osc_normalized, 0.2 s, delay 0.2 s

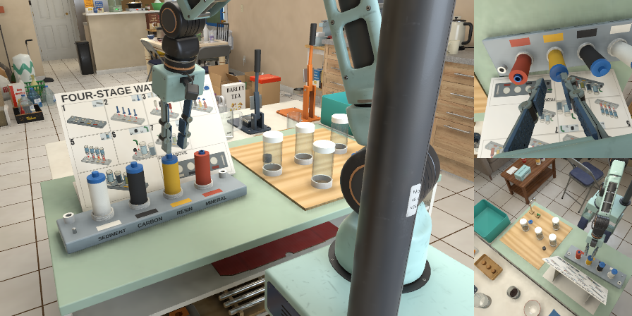R 509 154 170, 25 6 -97, -22 98 0, 30. Base. Camera -300 415 483, 81 -43 -39, -47 -88 -2

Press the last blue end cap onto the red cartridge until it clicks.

[-0.016, -0.285, 0.029, 0.003, -0.002, -0.135, 0.57, 0.000, 0.000, 0.000]
